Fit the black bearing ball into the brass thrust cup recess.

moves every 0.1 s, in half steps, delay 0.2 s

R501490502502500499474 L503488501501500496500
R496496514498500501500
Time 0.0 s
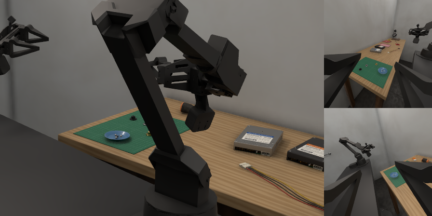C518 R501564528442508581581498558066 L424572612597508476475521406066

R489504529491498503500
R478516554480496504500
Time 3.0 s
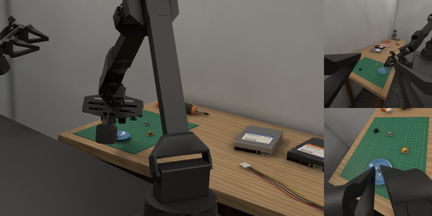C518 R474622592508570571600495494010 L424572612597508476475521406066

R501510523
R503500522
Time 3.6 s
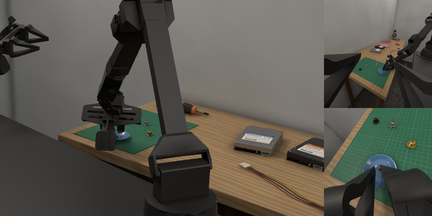C518 R473628594508572569600495494010 L424572612597508476475521406066

R502484518
R502488518
R502490518
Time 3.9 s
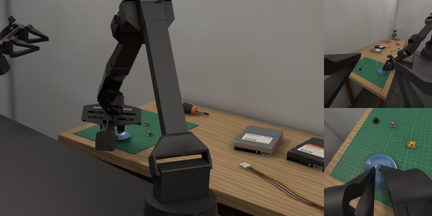C518 R473628594507572569600495494010 L424572612597508476475521406066

R504490518
R502488518
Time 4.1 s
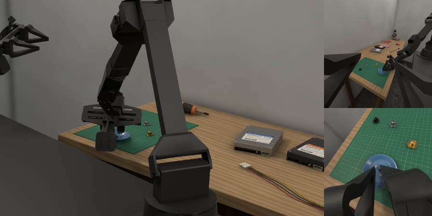C518 R473629594507572569600495494010 L424572612597508476475521406066

R502486518
R501484516
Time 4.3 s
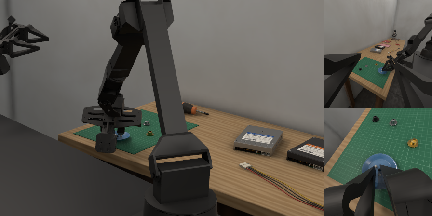C518 R473630594507572569600495494010 L424572612597508476475521406066

hold
hold
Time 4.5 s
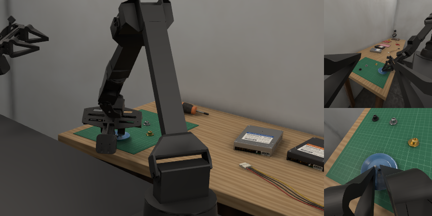C518 R474631595507572569600495494010 L424572612597508476475521406066

R501480515505502503497
hold
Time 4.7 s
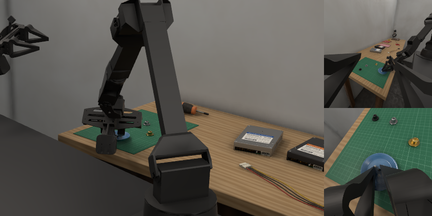C518 R473631595507572569600495494010 L424572612597508476475521406066

R501480515505502503497
hold
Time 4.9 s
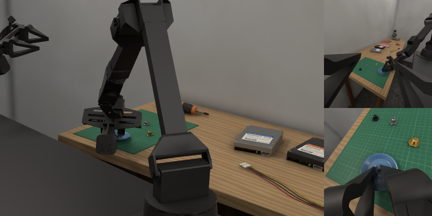C518 R473631595507572569600495494005 L424572612597508476475521406066

R501476516
R499452521509502503507
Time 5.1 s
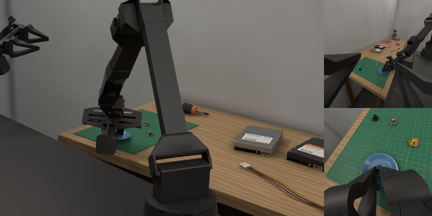C518 R473631595507572569600495494004 L424572612597508476475521406066

R500426525515502506500
R521412520516504505500
